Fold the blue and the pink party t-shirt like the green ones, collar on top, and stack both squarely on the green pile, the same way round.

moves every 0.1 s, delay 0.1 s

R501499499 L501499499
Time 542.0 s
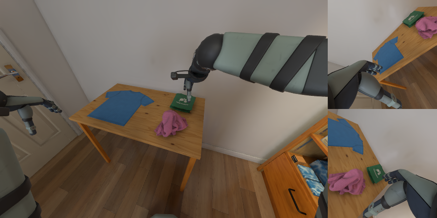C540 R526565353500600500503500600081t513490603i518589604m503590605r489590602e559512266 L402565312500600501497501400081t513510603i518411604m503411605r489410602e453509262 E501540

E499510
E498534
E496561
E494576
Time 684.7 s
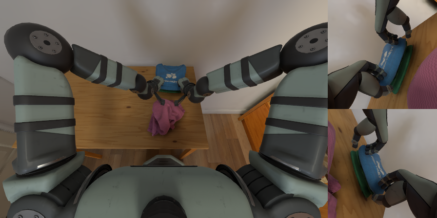C560 R525623354507593537468467589025t513521604i518558605m503558605r489558602e569530296 L493623355497593537452531418025t513480605i518442605m503442605r490442602e440532299 E500560

R503492490 L497492489
R504491491499499500500t500499500i500501500r500501500 L496491490499501500500t500501500i500499500m500499500r500499500
R506489493496495501500 L493490494497504499500
R509488496494491501500t500498500i500502500m500501500r500502500 L491489496494507499500r500498500
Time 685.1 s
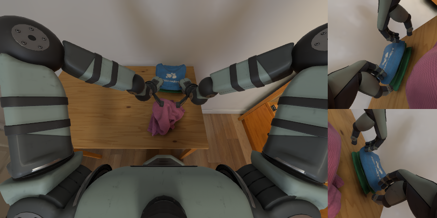C560 R527620350506593536467468589025t513521604i518558605m503558605r489558602e572527294 L492619351497593537451531418025t513480605i518442605m503442605r490442602e438528297 E500560

R511487498493488501500t500499500i500501500 L488486497492508498500t500501500i500499500m500499500
R513485498492488502500t500498500i500502500m500502500r500502500 L486485498492508498500t500501500i500499500m500499500
R515484498492488502500 L484485498492509498500t500502500i500498500m500498500r500499500
R516483498493489502500t500498500m500502500r500502500 L484484498492509498500t500501500i500499500m500499500
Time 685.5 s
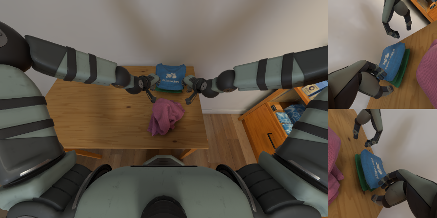C560 R531614349499596527454476586028t512519604i518560605m503559605r489560602e587526285 L487614350503596527443524421028t512481605i518441605m503441605r490440602e426525292 E500560

R516484499494490501500i500501500 L483484498493508498500t500502500i500498500m500498500r500498500e473501488
R516484499494490501500i500501500m500502500 L483484498493507498500m500499500
R516484499494491501500t500499500r500501500 L482485500494506498500m500499500
R515486499495492501500 L484487500495505499500m500499500
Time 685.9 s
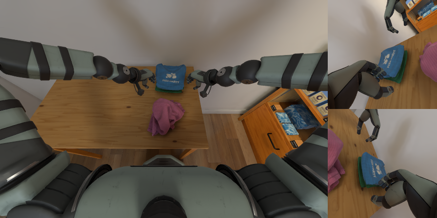C560 R538608348494598517441483579031t512517604i518561605m503561605r489562602e597526277 L481608349508598515435517426031t512482605i518439605m503439605r490438602e415525286 E500560

R509492499497495501500 L491491499497503499500
R503496499
L499500499
hold
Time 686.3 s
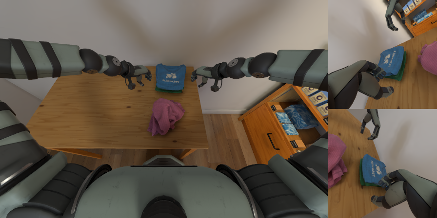C560 R542604348491599511436486575033t512517604i518562605m503562605r489562602e600526274 L477604349510599510431515429032t512483605i518438605m503438605r490438602e411525283 E500560

hold
L500499499
R500500499
R500501499
hold
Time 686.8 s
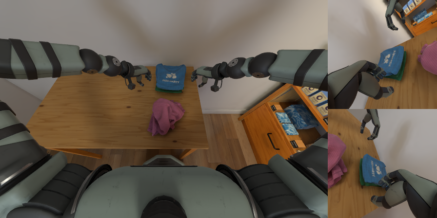C560 R542604348491599511436486575033t512517604i518562605m503562605r489562602e600526274 L477604349510599510431514429032t512483605i518438605m503438605r490438602e411525283 E500560

hold
hold
R497501496499501499500 L496500491500504501500
R494502493 L492501482499509502500
R492503491498501499500 L490502477499511502500
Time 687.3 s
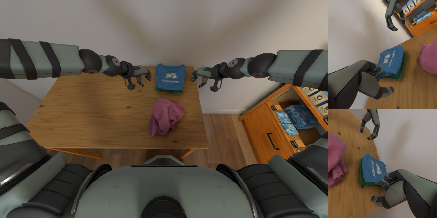C560 R542605348492599511436486576033t512517604i518562605m503562605r489562602e599526274 L476605347510599510430514430032t512483605i518438605m503438605r490438602e410525282 E500560

R491504490498501498500i500501500 L490502476499512503500
R491505490498501498500 L491503475499513503500
R491505490498501498500 L493504474498514503500
R491506490498501498500 L495505472498515503500
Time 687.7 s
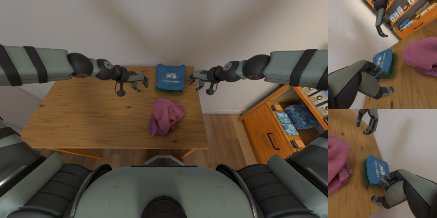C560 R538607344494599508437490577033t512517604i518562605m503562605r489562602e597525275 L472606338507600507418510444032t512483605i518438605m503438605r490438602e405525278 E500560

R491507490498501499500t500499500r500501500 L495506471498515503500
R491508490498501499500 L497506470498516503500
R492508490498501498500 L499507470498516504500
R492508490497501498500 L500507469499516503500
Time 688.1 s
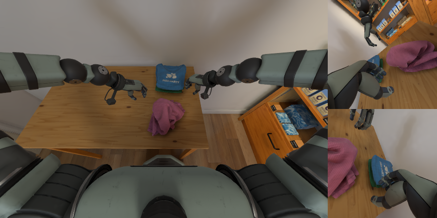C560 R535610340496600505438494578034t512516604i518563605m503562605r489563602e594523277 L470608326504600502407505464032t512483605i518438605m503438605r490438602e402524274 E500560

R492509491497501498500 L501508468499517503500e498501499
R492510491498501498500 L506510466499517502500
R493510492 L510511465499516501500
R494510492499500499500 L514512465500515500500
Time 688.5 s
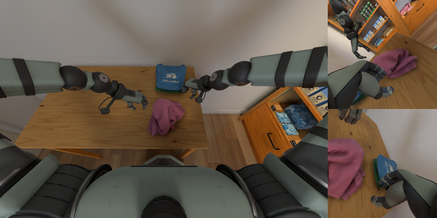C560 R531614336500600501439499579034t512516604i518563605m503562605r489563602e589522280 L471612312500600500401500488032t512483605i518438605m503438605r490438602e401524273 E500560

R494510492 L517513467500515500500
R495511493 L517514472500515500500
R495511494 L515514478500514500500
R495512494 L511513487500511500500
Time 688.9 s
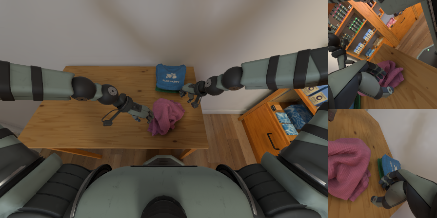C560 R529619334501600500439500579034t512516604i518563605m503562605r489563602e587523283 L477618298500600500401500511032t512483605i518438605m503438605r490438602e405524278 E500560

R496511495 L507512493500507500500
R496510495 L505512496500504500500
R497510495 L504512497
R497509496 L503511498500501500500
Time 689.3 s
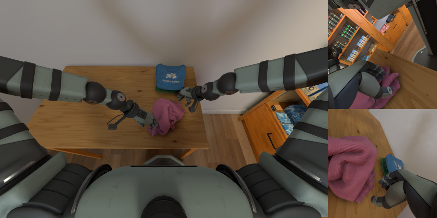C560 R527624331501600500439500579034t512516604i518563605m503562605r489563602e585525286 L480624294500600500403500523032t512483605i518438605m503438605r490438602e410526284 E500560

R498508497 L503509499
R498505498 L502505499500501500500
hold
hold
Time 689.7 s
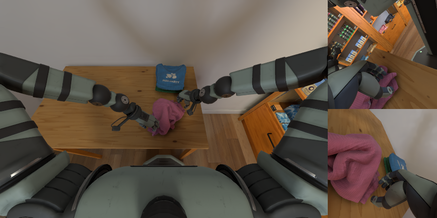C560 R526628330501600500439500579034t512516604i518563605m503562605r489563602e584527289 L482628294500600500403500524032t512483605i518438605m503438605r490438602e412528287 E500560

hold
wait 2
R501499500
hold
L500500499
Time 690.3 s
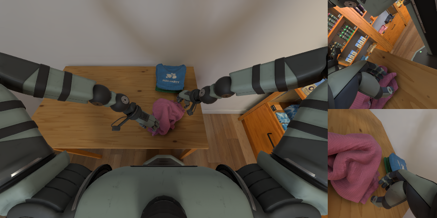C560 R526628331501600500439500579034t512516604i518563605m503562605r489563602e584527289 L482628294500600500403500524032t512483605i518438605m503438605r490438602e412528287 E500560

R500499499
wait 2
R500502499 L500503500
R500506499 L500506500
R500509499e502510506 L500508501
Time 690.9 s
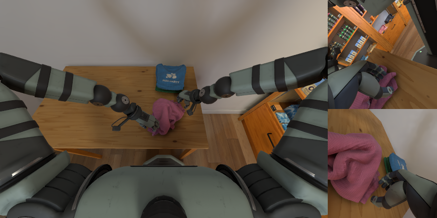C560 R526628331501600500439500579034t512516604i518563605m503562605r489563602e584528289 L482629294500600500403500524032t512483605i518438605m503438605r490438602e412529288 E500560

R500510499 L500509501
R499510499 L500510501
R499510499 L501511501
R500510499 L501510501
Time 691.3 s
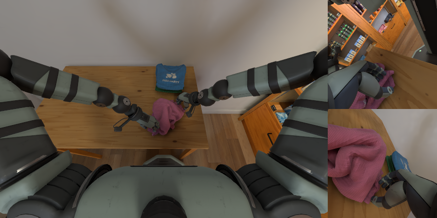C560 R525633331501600500439500579034t512516604i518563605m503562605r489563602e584531291 L482633295500600499403500524032t512483605i518438605m503438605r490438602e413531290 E500560

R500510499 L501510501
R499509499 L500509501
R499507499 L500507501
L499506501
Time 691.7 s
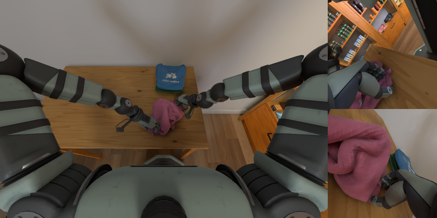C560 R525637331501600500439500579034t512516604i518563605m503562605r489563602e583534294 L482636296501600500403501525031t512483605i518439605m503439604r490438602e414535293 E500560

Rt501500500 Li499498500
hold
Li499497501m500497502
Rt501501500i500499500m500499500r500498500 Lt500499500i500499501m500499502r500501500
Rt501504500i500498500r500495500 Lt501495499m500499501r500504500
Rt502512498i500494499m501497499r500494500 Lt501489498i500503499m500501500r500505500
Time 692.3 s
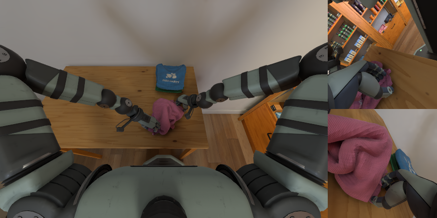C560 R525637331501600500439500579033t512516604i518562605m503562605r489562602e583535295 L483636296502600500403502525030t512483605i518440605m504440604r490439602e414535294 E500560

Rt502519496i500490498m501495499 Lt501486497i500506499m500502500r500505500
R500502500t502519495i500490498m500494499r500497500 Lt501487497i500506499m500503500
Ri500492498m500494499r500497500 Lt501487496i499508499m500504500r500503500
Rt500504500i500496500m500496500r500496500 Lt501493498r500503500
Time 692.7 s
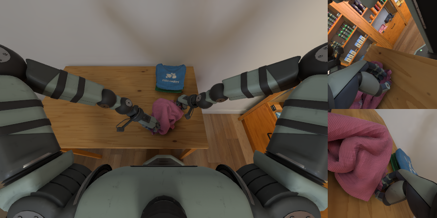C560 R525637331501600500439500579008t514534600i518553603m503556604r489557602e583535295 L483636296502600500403502525012t514468602i518444604m504443603r490444602e414535294 E500560

Rt500498501i500499500r500495500 Lr500503500
Rt499496502i500500501 Lt500501501m500501501r500503500
Rt499496502m500499501r500496500 Lt500500501i500503500m500501501r500503500
Rt499496502 Lt500497500i500504500m500502501
